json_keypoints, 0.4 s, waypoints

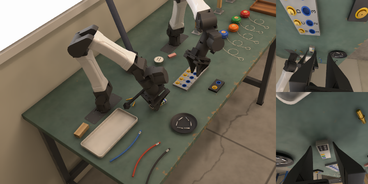R 254 -174 16, 11 38 -92, -96 28 0, 54. L 349 37 102, -15 -56 -82, 97 -22 -2, 31. Camera 903 -955 1081, -49 53 -69, 78 61 -9
{"right": {"points": [241.4, -219.9, 125.6, 290.0, -184.3, 15.4, 218.9, -163.5, 15.7]}, "left": {"points": [366.4, 104.0, 200.1, 373.2, 31.4, 101.4, 323.9, 42.8, 102.6]}}

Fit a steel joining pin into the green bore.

{"right": {"points": [241.7, -219.8, 125.5, 272.0, -178.8, 15.4, 237.6, -168.8, 15.5]}, "left": {"points": [366.2, 104.2, 200.0, 373.2, 31.6, 101.4, 323.8, 42.9, 102.5]}}
